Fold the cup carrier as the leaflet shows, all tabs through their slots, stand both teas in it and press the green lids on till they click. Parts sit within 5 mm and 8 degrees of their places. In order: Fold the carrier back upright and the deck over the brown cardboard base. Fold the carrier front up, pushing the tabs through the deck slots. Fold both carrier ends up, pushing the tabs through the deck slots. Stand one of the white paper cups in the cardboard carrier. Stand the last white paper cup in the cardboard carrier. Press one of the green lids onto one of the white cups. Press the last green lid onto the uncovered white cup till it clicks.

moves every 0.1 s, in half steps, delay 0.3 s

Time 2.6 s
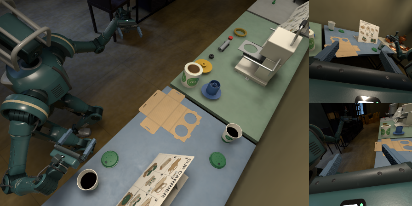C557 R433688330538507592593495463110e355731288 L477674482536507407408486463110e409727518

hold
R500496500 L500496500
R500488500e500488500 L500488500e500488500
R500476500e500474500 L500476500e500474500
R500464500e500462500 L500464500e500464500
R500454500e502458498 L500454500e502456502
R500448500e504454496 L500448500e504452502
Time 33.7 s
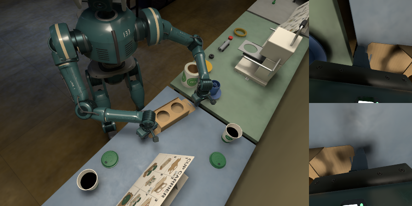C557 R503744353496600498428496431000e430690363 L584744408503600504412504453000e573681481

R505504506 L493504495
R511506509500502500500 L487504489
R515506512 L482504486
R518506514500500498500 L485504488498500500500
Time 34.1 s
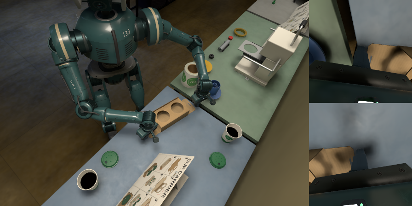C557 R503745353496600498428496431000e430690363 L584745408504600503412505453000e572681481

R513506511491498489500 L491504493485500496500
R511504509481498478500 L493502495473500489500
R511498509477496470500 L493496495464502486500
R513490509476496466500 L493490495460502488500
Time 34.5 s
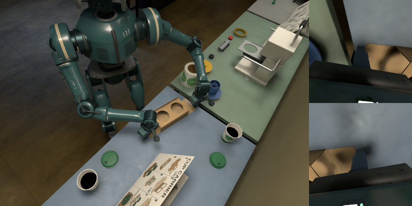C557 R504745353496600496427494432000e432690364 L582745407505600503412506452000e572683479

R515480508478498464500e448526504 L491480493459502492500e500450558
R515472510480498464500e452522505 L485470490459502494500e496454553
R520468514484500466500e464506498 L480468486463500496500e493466543
R524468517487502469500e477494491 L476468483468498498500
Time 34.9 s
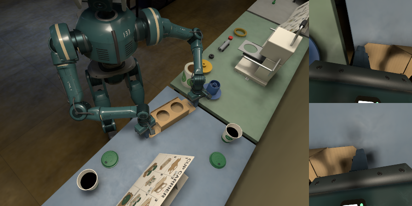C557 R505744354516596478427497432000e422694363 L582744406515596478413503452000e572675490

R533466525489502473500e493496495 L470468479472496499500
R542462534489502473500e508494497 L459464474472496499500
R549460539488504481500e533482492 L454462469479494494500
R553470542491504489500e555470488 L448470466487494495500
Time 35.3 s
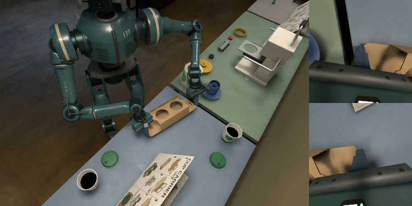C557 R505739353532588465424502435000e414696362 L581738405522588458414497449000e571668500

R548482537496502496500e557472492 L455482471496496498500
R530486521498502500500e544476495 L472486479500500498500
R518492516498500504500e532480496 L480492486502502496500
R515496510e526482497 L485496490
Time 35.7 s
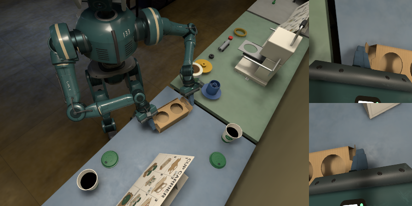C557 R515731361541580457422506437000e420692360 L572730399528581448416494446000e566676503

R513498509498500502500e520484496 L489500491
R513498511e516484496 L485500492500500500500
R509498507e511484495 L489500495
Re505486491 L494500497
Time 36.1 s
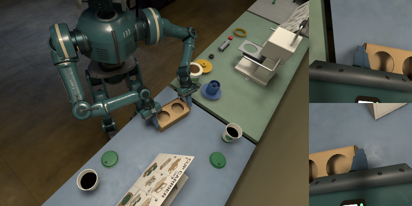C557 R518730363538581455422503438000e427688359 L569729397530581449416497446000e566680499

R498496500e494486487 L502500504
R487494493e486480481 L513498511
R474480481498498500500e479466472 L528482519502502498500
R467470477496500504500e479466472 L533468523504500496500
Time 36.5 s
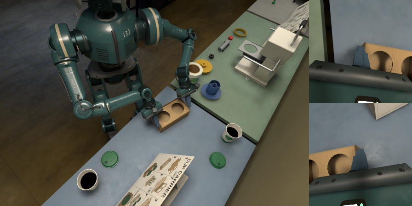C557 R519730364538581455421502438000e430684358 L567729396531581450417498445000e565682497

R476476483 L522474516504500496500
hold
R500498498
hold
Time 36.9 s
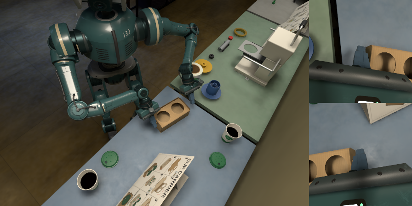C557 R514725361537581454422500438000e426678353 L573724400532581450416499446000e568674501

hold
hold
R489484493500500500540 L504494504500500500540
R478466484500500500540 L509486505500500500540
R460458468498500500540 L513478507500500500540
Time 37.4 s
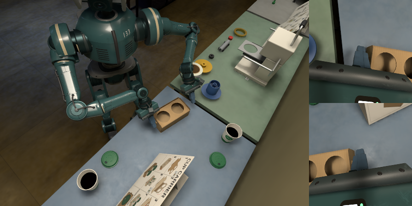C557 R514725360537581454422500438000e426678352 L573724400532581451416500446000e568673501

R444464452498502498540 L515476508500500500540
R433474437498504498540 L521476504498500498540
R426482430498504498540 L528476495498502498540
R424488428496504496540 L534478482496502496540e513480492
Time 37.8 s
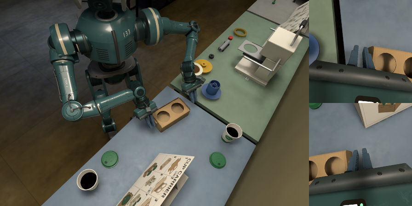C557 R508718355537580453422500438020e417674348 L575721401532581451416500446022e568670503

R421492424496504496540 L539480472494502497540e518480484
R421494424496504496540 L540486465494502497540e520482478
R423492426496504498540 L538492464494504497540e521480473
R421492426496504498540 L538494462493504495538
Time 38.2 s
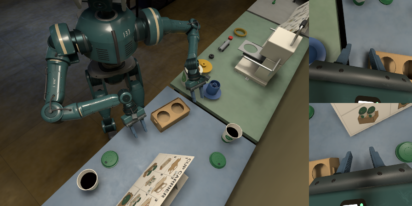C557 R494715343537579451420500440052e402671345 L580717400532580449415500447053e569668503

R422492428496506496500e417474515 L536494462493504495500
R420494428496506496500e422470519 L534492462494502497500
R422494428496504498500 L532494464494502497500
R420494428496504498500 L530494466494502497500
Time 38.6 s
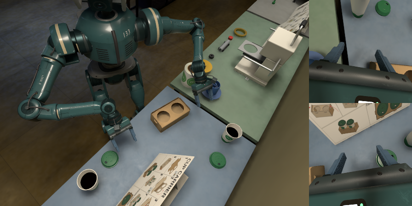C557 R478713327537577448419500442088e383667346 L588714393533576444414500449089e574664498

R420494428496504496500 L527496469494502497500
R422494430494504497500 L523496473494502497500
R426496436496504498500 L520498478496502496500
R436496445496504498500 L518498480496502498500
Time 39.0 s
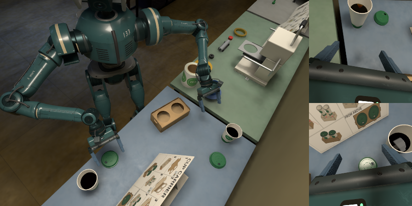C557 R462712311537574444417500445110e367661351 L596713385534573441413500450109e576663492

R447496454496504498500e475484515 L516498482496502498500
R458500470 L514496484
R468502481498502498500 L511498489
R483502492 L505498493
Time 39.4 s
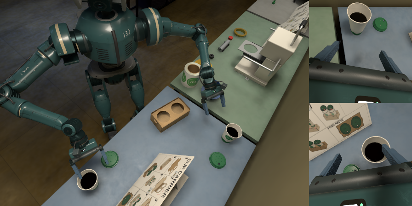C557 R446711297537572441415500447110e357658356 L600712380535570437413500451109e576668489

hold
hold
hold
R503520492
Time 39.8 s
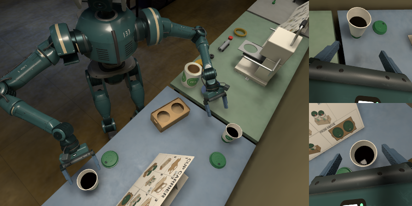C557 R440711292537570439414500448110e353656359 L602712377535569437412500452109e576670487

R506538485
R508552483
R506550485
R503546492
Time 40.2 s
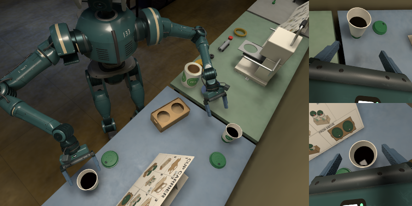C557 R440714291537570439414500448110e354657358 L602712377535569437412500452109e576670487

R502534496
R500518498
hold
hold
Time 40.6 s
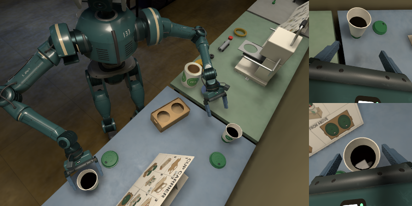C557 R441724289537570439414500448110e358663357 L602712377535569437412500452109e576670487

R500500502500500500461
hold
hold
hold
hold
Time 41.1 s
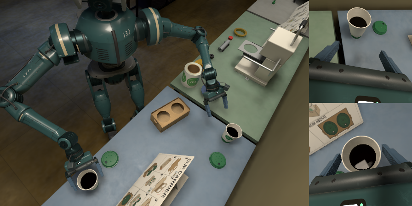C557 R442725289537570439414500448106e358663357 L602712377535569437412500452109e576670487

R500500500
R500498500
R500480504
R504460514500496500500
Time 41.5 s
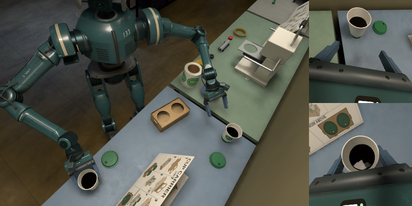C557 R441725289537570439414500448079e358663357 L602712377535569437412500452109e576670487

R524452536500486500500e488474501
R547460561500476500495e494478499
R565468577500470500500e502488496
R572476585500466500500e509496493
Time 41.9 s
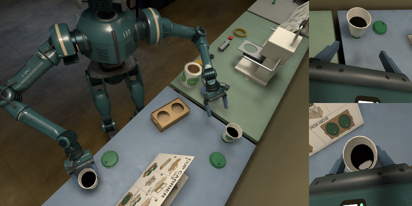C557 R442721290538570440415500447074e357661357 L602712377535569437412500452109e576670487

R574482588500464500500e515500490
R574484588500464500500e517500488
R576482590500462500500e524500483
R574482588500464500500e528500481
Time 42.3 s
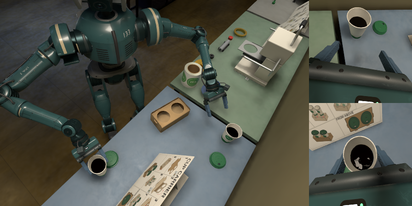C557 R455714308550571450430500429073e357658356 L602712377535569437412500452109e576670487

R574480590500464500500e534502478
R572480591500464500500e540502477
R570478591500462500500e545496475
R570478591500462498500e549494474
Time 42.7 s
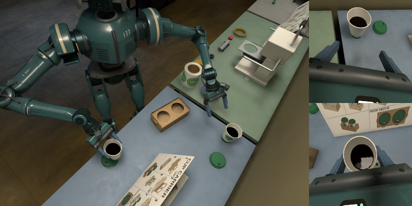C557 R469711324560571463448500415073e362658353 L602712377535569437412500452109e576670487

R570478589500464498500
R566480583500468500500
R556480572500472500500
R547484563500474500500
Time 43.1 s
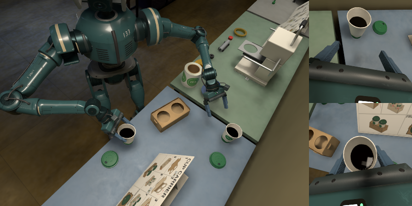C557 R483706344568570481473500404073e371658348 L602712377535569437412500452109e576670487

R538488548502480500500e541492487
R526490535502486500500e529490491
R514492519500492498500
hold
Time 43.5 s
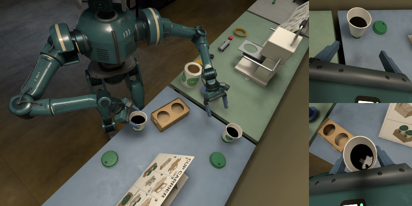C557 R495703360571571496494500400073e383658344 L602712377535569437412500452109e576670487

hold
R500500500
R502500502
R519500510
